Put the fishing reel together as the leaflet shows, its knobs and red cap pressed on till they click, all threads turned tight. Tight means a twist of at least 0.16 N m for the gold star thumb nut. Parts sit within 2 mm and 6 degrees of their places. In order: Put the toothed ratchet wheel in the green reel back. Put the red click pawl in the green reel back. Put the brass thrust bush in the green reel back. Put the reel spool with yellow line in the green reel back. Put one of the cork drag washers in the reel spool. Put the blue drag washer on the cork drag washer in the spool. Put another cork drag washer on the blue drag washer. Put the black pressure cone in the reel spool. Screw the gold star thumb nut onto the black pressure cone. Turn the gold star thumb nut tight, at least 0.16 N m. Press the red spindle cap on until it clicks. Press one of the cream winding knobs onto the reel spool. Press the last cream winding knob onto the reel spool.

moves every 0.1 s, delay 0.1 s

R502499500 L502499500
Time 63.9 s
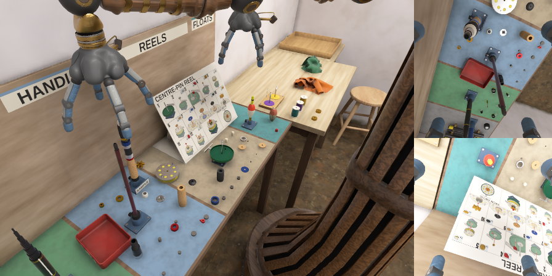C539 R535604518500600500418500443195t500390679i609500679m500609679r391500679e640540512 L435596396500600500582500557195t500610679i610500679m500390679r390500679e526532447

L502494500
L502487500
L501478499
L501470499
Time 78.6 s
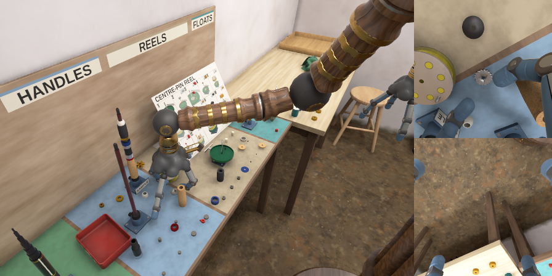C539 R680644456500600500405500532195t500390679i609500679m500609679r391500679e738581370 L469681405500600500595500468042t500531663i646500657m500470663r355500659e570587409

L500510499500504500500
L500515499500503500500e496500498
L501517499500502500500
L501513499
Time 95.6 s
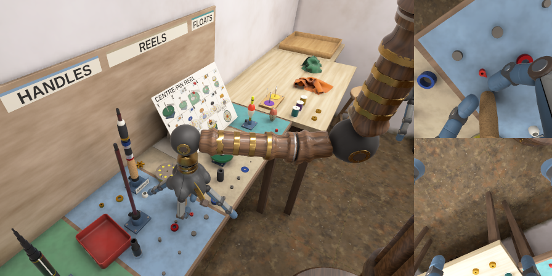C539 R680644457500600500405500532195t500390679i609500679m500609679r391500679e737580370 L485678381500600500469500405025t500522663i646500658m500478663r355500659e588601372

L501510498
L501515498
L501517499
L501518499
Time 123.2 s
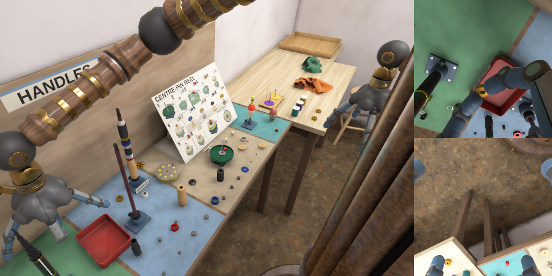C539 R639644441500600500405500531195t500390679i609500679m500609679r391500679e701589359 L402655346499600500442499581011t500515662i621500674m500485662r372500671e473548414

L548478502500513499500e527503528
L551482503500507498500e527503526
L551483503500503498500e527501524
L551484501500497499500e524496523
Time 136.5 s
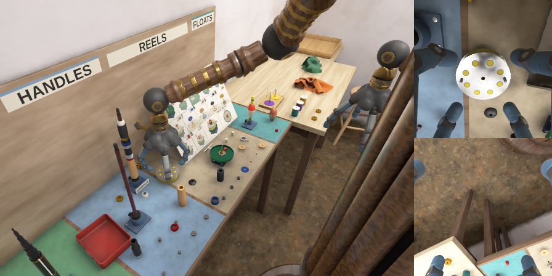C539 R638644441500600500405500531195t500390679i609500679m500609679r391500679e701589359 L459676426500600500474500597103t500563679i560500679m500440679r440500679e553564442

hold
hold
L501504498
L502510498
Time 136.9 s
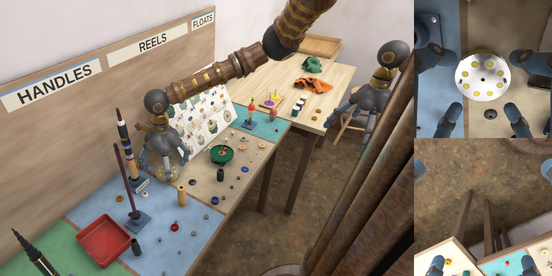C539 R639644441500600500405500531195t500390679i609500679m500609679r391500679e701589359 L459677426500600500474500597102t500561679i561500679m500439679r439500679e553564441

L502515498
L502517499500500500500
L501514499
L501508499
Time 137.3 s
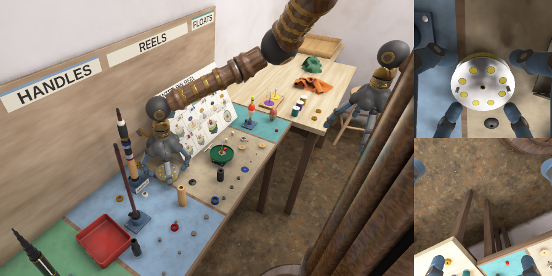C539 R639644441500600500405500531195t500390679i609500679m500609679r391500679e701589359 L460684426500600500474500597102t500561679i561500679m500439679r439500679e552567439

L501503499
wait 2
Lt500497500i497500500m500503500r503500500
Lt500495500i495500500m500506500r505500500
hold
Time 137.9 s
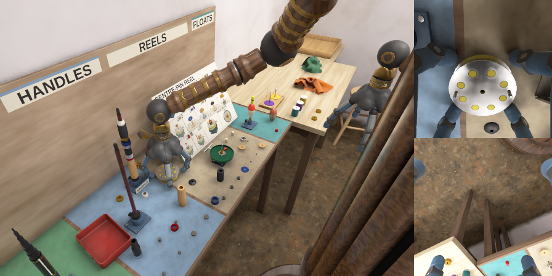C539 R639644441500600500405500531195t500390679i609500679m500609679r391500679e701589359 L460685426500600500474500597102t500561679i561500679m500439679r439500679e552568438

Lt500495500i495500500m500506500r505500500
Lt500495500i495500500m500506500r505500500
Lt500495500i495500500m500506500r505500500
Lt500495500i495500500m500506500r505500500
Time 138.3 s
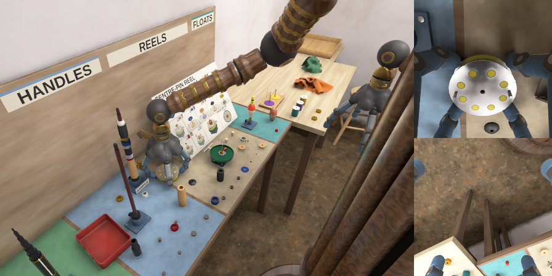C539 R639644441500600500405500531195t500390679i609500679m500609679r391500679e701589359 L460685426500600500474500597088t500554679i554500679m500447679r445500679e552568438

Lt500495500i495500500m500506500r505500500
Lt500501500i495500500m500501499r505500500
Lt500501500i495500500r505500500
Lt500495499i495500499m500508498r505500499
Lt500488497i487500496m500517496r513500496
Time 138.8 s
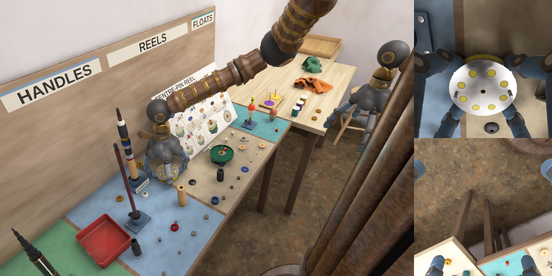C539 R639644441500600500405500531195t500390679i609500679m500609679r391500679e701589359 L460686426500600500474500597083t500552679i549500679m500450679r450500679e552568438

Lt500483495i479500492m500524492r522500492
Lt500484495i477500492m500525492r523500492
Li478500492m500524491r522499492
hold
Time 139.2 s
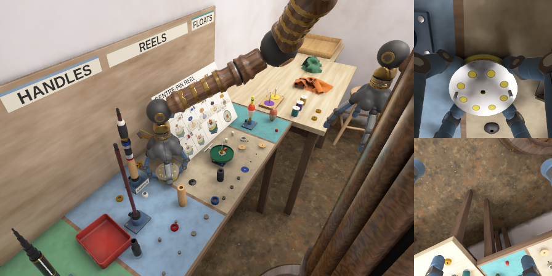C539 R639644441500600500405500531195t500390679i609500679m500609679r391500679e701589359 L460686426500600500474500597076t500548678i547500678m500453679r452501678e552568438

Lm501524491
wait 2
L500495499
L501491499
L501485499
L501480499r521498493
L500473499
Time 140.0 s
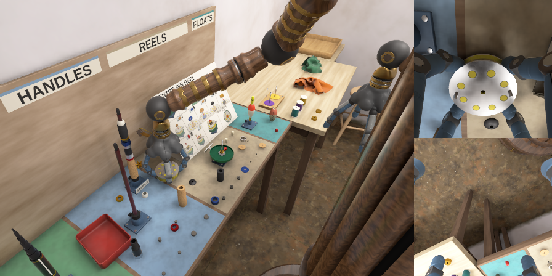C539 R639644441500600500405500531195t500390679i609500679m500609679r391500679e701589359 L460682426500600500474500597076t500548678i547500678m500453679r452501678e553566439

L501467500
L501460499
L502456500
L507461502
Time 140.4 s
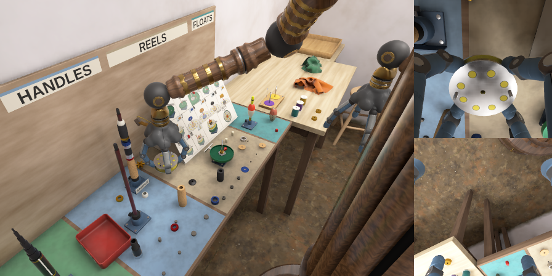C539 R639644441500600500405500531195t500390679i609500679m500609679r391500679e701589359 L460668426499600500474500597076t500548678i548500678m500453679r452500678e556562444

L513469504
L521479507
L530487512500501499500
L539494515
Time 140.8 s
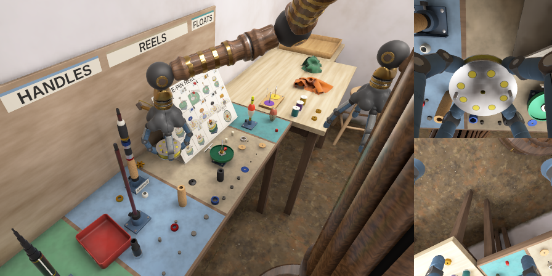C539 R639644441500600500405500531195t500390679i609500679m500609679r391500679e701589359 L464655428499600500474500597076t500548678i548500678m500453679r452500678e564555448

L544497517499502500500
L546498517499502500500
L546496516500503500500i479500493r521497493
L545495516
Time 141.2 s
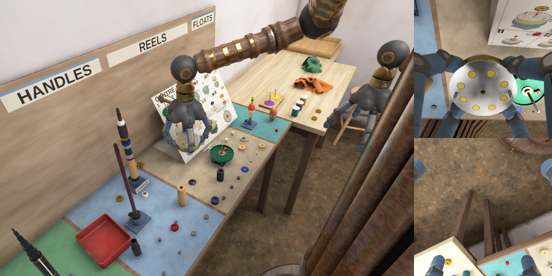C539 R639644441500600500405500531195t500390679i609500679m500609679r391500679e701589359 L484653436499600500477500597076t500548678i548500678m500453679r452500678e582549447

L545496516500502499500
L546497517500502499500
L544499516500503499500
L535501512
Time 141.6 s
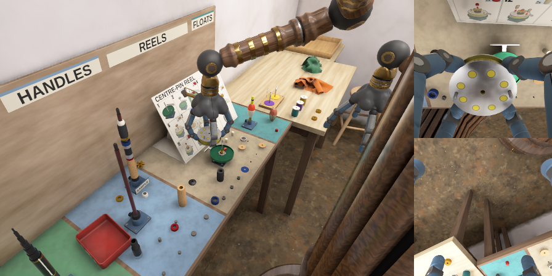C539 R639644441500600500405500531195t500390679i609500679m500609679r391500679e701589359 L503652444499600500480500598076t500548678i548500678m500452679r452500678e600542444

L523503508
L511502504
hold
hold
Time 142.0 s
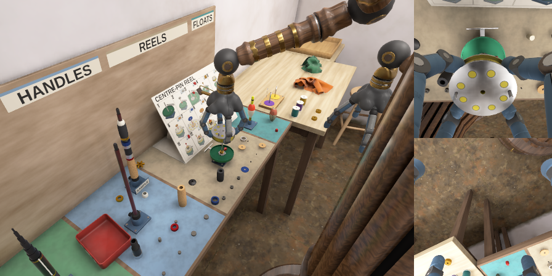C539 R639644441500600500405500531195t500390679i609500679m500609679r391500679e701589359 L514653448500600500482500598076t500548678i548500678m500452679r452500678e608538441

hold
hold
hold
L500507499499502500500
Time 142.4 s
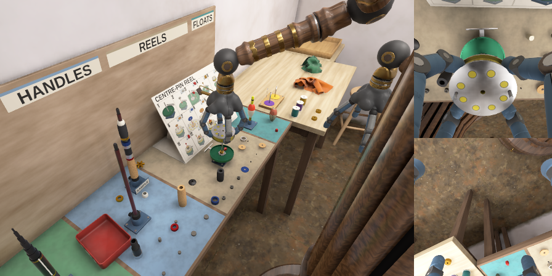C539 R639644441500600500405500531195t500390679i609500679m500609679r391500679e701589359 L514653448500600500482500598076t500548678i548500678m500452679r452500678e608538441

L499514500498503500500
L498512500m501525490r520496493
L499507499
L500504498500500500500
